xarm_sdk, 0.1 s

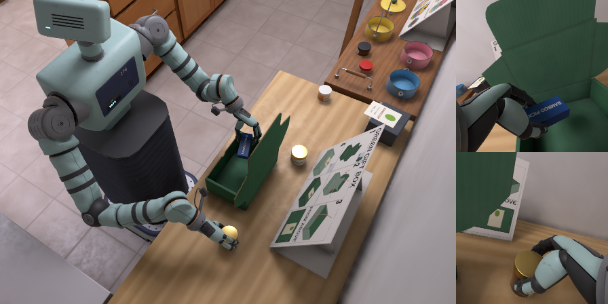R 634 -187 43, 32 41 -86, 90 -41 14, 52, tips 13 7 105, 18 72 106, 3 72 105. L 534 100 131, 14 -41 -90, -95 -31 -1, 31, tips 13 -16 105, 17 -59 105, 3 -60 105. Base. Camera 877 -507 1130, -31 45 -84, 85 52 -4
right.set_servo_cartesian([634.0, -187.4, 43.1, 170.9, -29.8, 70.0])
right.set_gripper_position(552)
right.move_thumb(12.8, 7.0, 104.6)
right.move_index(17.9, 71.8, 105.5)
right.move_middle(3.1, 72.0, 105.1)
left.set_servo_cartesian([533.9, 99.7, 130.8, -179.5, -25.4, -72.2])
left.set_gripper_position(327)
left.move_thumb(12.8, -15.8, 104.5)
left.move_index(17.3, -59.0, 105.4)
left.move_middle(3.5, -59.8, 105.3)
base.move(0.0, 0.0, 0.0)

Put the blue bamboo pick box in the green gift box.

right.set_servo_cartesian([633.9, -187.4, 43.6, 170.9, -29.8, 70.0])
right.set_gripper_position(397)
right.move_thumb(13.3, 18.9, 103.8)
right.move_index(17.7, 64.8, 105.4)
right.move_middle(3.3, 67.3, 104.4)
left.set_servo_cartesian([528.9, 69.9, 125.1, -179.8, -25.0, -81.1])
left.set_gripper_position(168)
left.move_thumb(13.1, -28.0, 102.5)
left.move_index(17.8, -50.7, 104.1)
left.move_middle(3.6, -55.5, 104.2)
base.move(0.0, 0.1, 0.0)
